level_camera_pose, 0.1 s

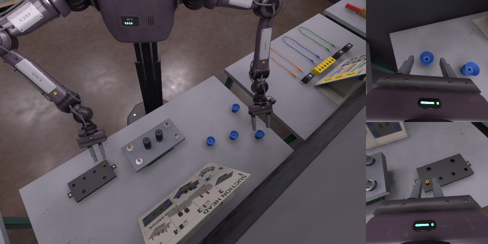R -329 848 262, 27 65 -71, -93 0 -36, 26. L 470 850 448, 18 65 -74, -97 0 -23, 68. Base. Camera 923, 6 88 48, 100 -6 0
R418712315527565429407500464026 L617713362518565426403500477068 B500500500

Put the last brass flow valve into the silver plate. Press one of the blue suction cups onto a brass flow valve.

R419717313 L618716360
